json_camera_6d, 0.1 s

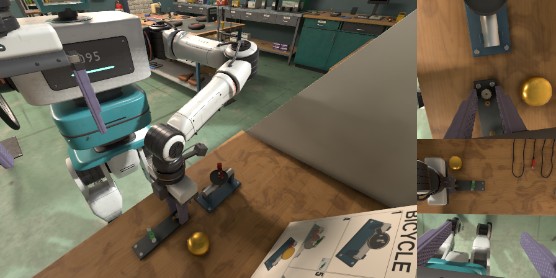R -257 2 333, 1 77 63, -79 39 -47, 128. L -84 207 546, 0 77 63, 71 44 -54, 34. Base. Camera 529, -1 -78 -63
{"right": {"position": [-0.257, 0.002, 0.333], "rotation": [0.611, 0.497, -0.616, -0.791, 0.392, -0.469], "gripper": 0.128}, "left": {"position": [-0.084, 0.207, 0.546], "rotation": [0.699, -0.455, 0.551, 0.715, 0.440, -0.543], "gripper": 0.034}, "base": [0.000, 0.000, 0.000]}

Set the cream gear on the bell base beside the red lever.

{"right": {"position": [-0.257, 0.002, 0.333], "rotation": [0.612, 0.496, -0.616, -0.791, 0.392, -0.470], "gripper": 0.128}, "left": {"position": [-0.084, 0.207, 0.546], "rotation": [0.700, -0.454, 0.551, 0.714, 0.440, -0.544], "gripper": 0.012}, "base": [0.000, 0.000, 0.000]}
